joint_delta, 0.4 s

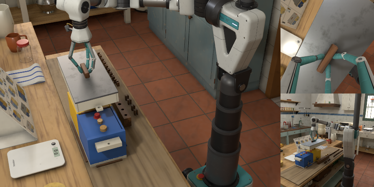R joints 86 49 -69 80 -97 107 37, 584 -286 299, 0 0 -100, -99 15 0, 25, tips 0 -14 202, 16 13 199, -16 13 200. Torso joints 420. Base. Camera 1084 1137 1212, -39 -72 -57, -87 48 -2

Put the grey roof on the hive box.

R465402483492479459586485t500520493i497489498m503488498 B500500500
